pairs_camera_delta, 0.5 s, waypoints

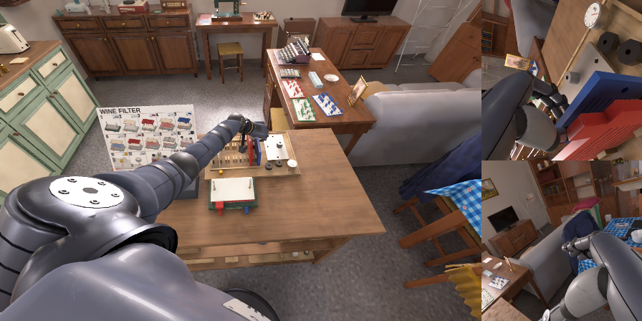R 575 168 144, -17 -36 92, 93 -37 2, 96, tips 15 -12 123, 21 106 124, 4 106 125, -13 107 122, -28 104 102. L 81 -105 942, -3 16 99, -100 6 -4, 15, tips 15 -32 125, 23 -62 126, 6 -62 126, -10 -40 66, -21 -39 60. Base. Head 35 51. Camera 783, 0 -63 -78

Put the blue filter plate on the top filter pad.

R: position x=+0 y=+1 z=+0 | L: position x=+0 y=+5 z=+6 rotation rx=-0.4 ry=-0.1 rz=+0.1 grip=-9 thumb thumb_x=+0 thumb_y=-5 thumb_z=+0 index index_x=+0 index_y=+6 index_z=+0 middle middle_x=+0 middle_y=+5 middle_z=+0 ring ring_x=+0 ring_y=-1 ring_z=-1 little little_x=+0 little_y=+0 little_z=+0 | base forward=+0 left=+0 turn_left=+0.0
